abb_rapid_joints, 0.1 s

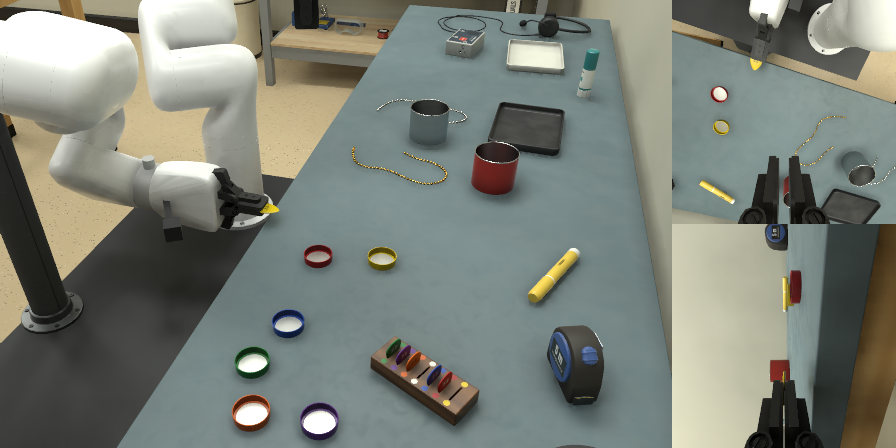R joints 90 45 21 104 -84 109 -120, 160 178 23, 100 1 -2, -2 1 -100, 1. L joints 57 -54 -14 125 -12 108 -117, 235 252 300, 0 0 -100, -30 95 0, 7. Camera 514 -540 552, -24 78 -58, 96 28 -1
T_ROB_R: MoveAbsJ [89.9,44.7,21.2,104.2,-84.4,109.1,-119.5], vmax, fine, tool0;
T_ROB_R: g_MoveTo 1.0;
T_ROB_L: MoveAbsJ [57.5,-54.2,-13.7,125.2,-11.8,107.7,-116.8], vmax, fine, tool0;
T_ROB_L: g_MoveTo 7.2;

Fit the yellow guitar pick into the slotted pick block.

T_ROB_R: MoveAbsJ [83.7,32.8,23.3,114.9,-82.0,102.3,-119.2], vmax, fine, tool0;
T_ROB_R: g_MoveTo 0.0;
T_ROB_L: MoveAbsJ [57.5,-54.2,-13.6,125.2,-11.8,107.8,-116.7], vmax, fine, tool0;
T_ROB_L: g_MoveTo 8.6;
